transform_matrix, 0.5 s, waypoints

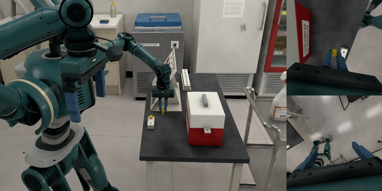R 345 -335 571, 0 0 -100, 0 -100 0, 110. L 329 402 148, 0 0 -100, -97 -24 0, 16. Base. Camera 645 -828 880, -29 84 -46, 95 31 -2
right matrix: 1.000 -0.001 0.000 0.345 -0.001 -1.000 0.000 -0.335 0.000 0.000 -1.000 0.571; gripper: 0.110
left matrix: 0.237 -0.971 0.002 0.329 -0.971 -0.237 0.004 0.402 -0.004 -0.003 -1.000 0.148; gripper: 0.016
base: 0.000 0.000 0.000

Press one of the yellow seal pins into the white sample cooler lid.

right matrix: 1.000 0.000 0.000 0.345 0.000 -1.000 0.000 -0.335 0.000 0.000 -1.000 0.571
left matrix: 0.238 -0.971 0.003 0.484 -0.971 -0.238 0.004 0.347 -0.003 -0.004 -1.000 0.248; gripper: 0.000
